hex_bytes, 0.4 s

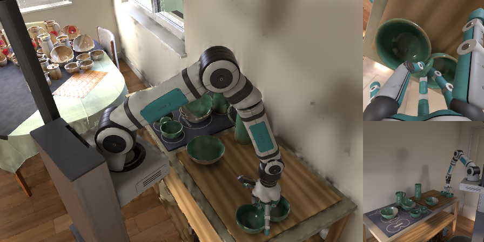R 260 991 713, 0 100 0, 98 0 18, 3, tips 0 -8 147, 110 -36 132, 8 11 147, -4 6 149, -112 -37 129. Base. Camera 1900, -4 61 79, 100 6 0

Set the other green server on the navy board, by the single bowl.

7FD80479B800800800F6B8008777A87888298687C079F7AE8407AB7A1861821852800800800
